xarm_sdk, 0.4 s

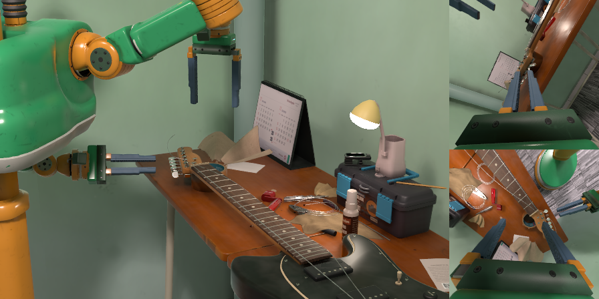R 287 -303 220, 0 0 -100, 0 100 0, 80. L 290 -148 58, 46 -89 -5, -52 -22 -83, 15. Camera -1042 -788 585, 90 31 -32, 33 -94 -1
right.set_servo_cartesian([286.7, -303.0, 220.4, 179.9, -0.1, -180.0])
right.set_gripper_position(850)
left.set_servo_cartesian([289.7, -147.7, 57.5, -93.6, -34.0, -150.6])
left.set_gripper_position(158)

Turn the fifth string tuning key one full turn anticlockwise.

right.set_servo_cartesian([286.8, -303.2, 220.3, 179.9, -0.1, -180.0])
left.set_servo_cartesian([294.2, -165.5, 44.2, -90.3, -37.4, -152.5])
